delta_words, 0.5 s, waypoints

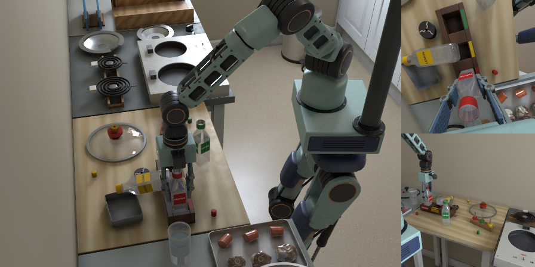R -66 1018 979, 0 100 -3, 98 0 22, 45. Base. Camera 1972, 0 64 77, 100 0 0

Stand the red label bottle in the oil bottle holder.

R up 1 tipaway 0 open 30 B500500500
